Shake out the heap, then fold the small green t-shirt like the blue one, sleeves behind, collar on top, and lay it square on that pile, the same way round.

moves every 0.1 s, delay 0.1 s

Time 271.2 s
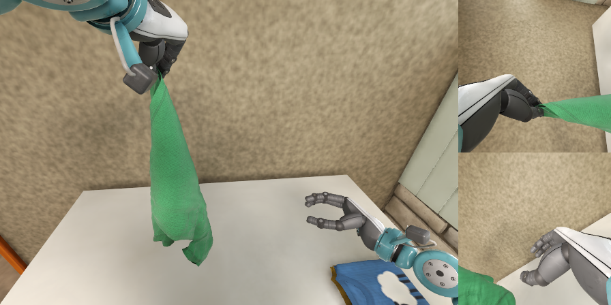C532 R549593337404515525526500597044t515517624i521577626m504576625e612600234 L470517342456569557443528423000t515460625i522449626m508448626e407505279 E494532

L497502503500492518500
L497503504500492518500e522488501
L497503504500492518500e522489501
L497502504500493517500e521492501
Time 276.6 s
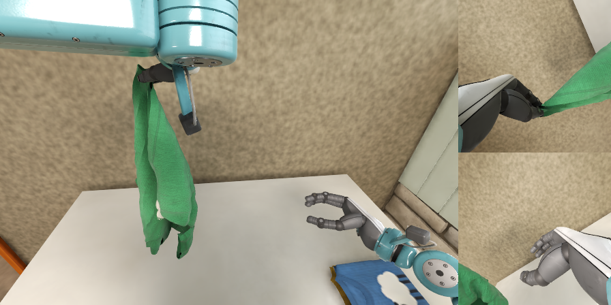C532 R549593337404514525526500597044t515517624i521577626m504576625e612600234 L465518345416534542455500410000t515460625i522449626m508448626e427497281 E494532

hold
L502501501
hold
hold
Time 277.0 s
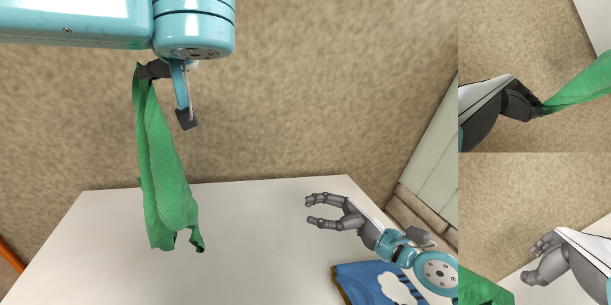C532 R549593337404514525526500597044t515517624i521577626m504576625e611600234 L465518345416534542455500411000t515460625i522449626m508448626e426497280 E494532

hold
L502501503
hold
L500500500
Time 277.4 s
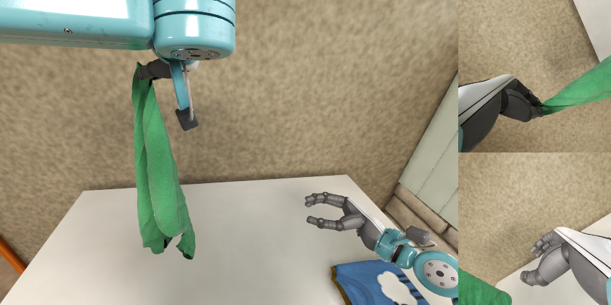C532 R549593337404514525526500597044t515517624i521577626m504576625e612600234 L465518345416534542455500411000t515460625i522449626m508448626e426497281 E494532

hold
hold
hold
hold
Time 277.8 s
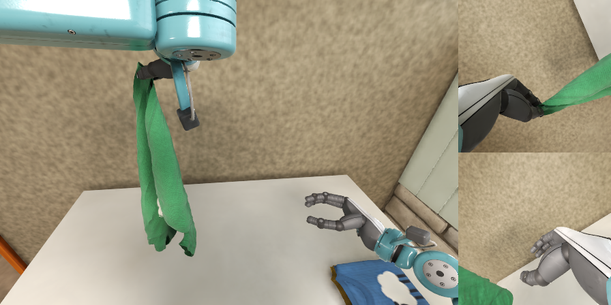C532 R549593337404514525526500597044t515517624i521577626m504576625e612600234 L466518345416534542455500411000t515460625i522449626m508448626e427497281 E494532

L500500500
hold
hold
hold
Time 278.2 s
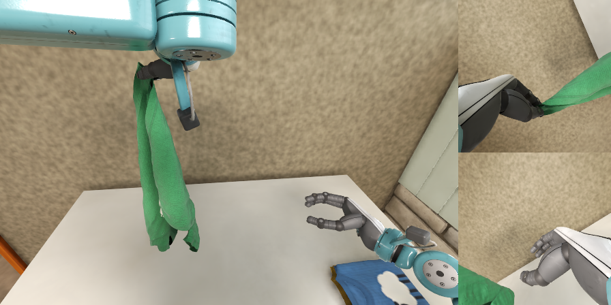C532 R549593337404514525526500597044t515517624i521577626m504576625e612600234 L466518345416534542455500411000t515460625i522449626m508448626e427497281 E494532

hold
hold
hold
hold
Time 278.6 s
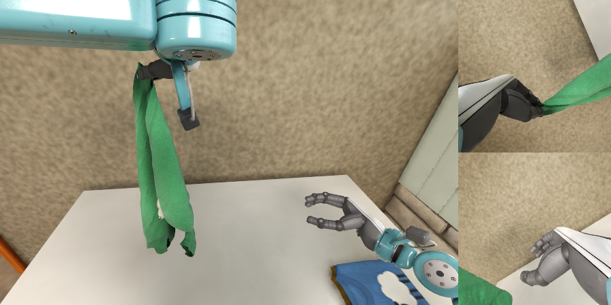C532 R549593337404514525526500597044t515517624i521577626m504576625e612600234 L466518345416534542455500411000t515460625i522449626m508448626e427497281 E494532

hold
hold
hold
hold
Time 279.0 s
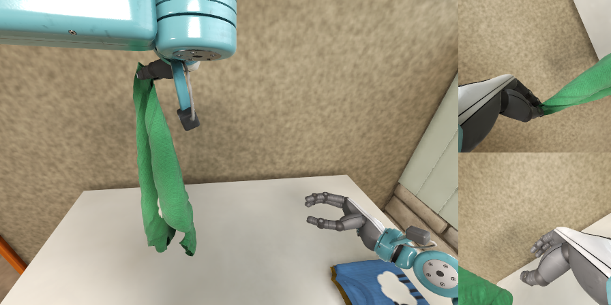C532 R549593337404514525526500597044t515517624i521577626m504576625e612600234 L466518345416534542455500411000t515460625i522449626m508448626e427497281 E494532

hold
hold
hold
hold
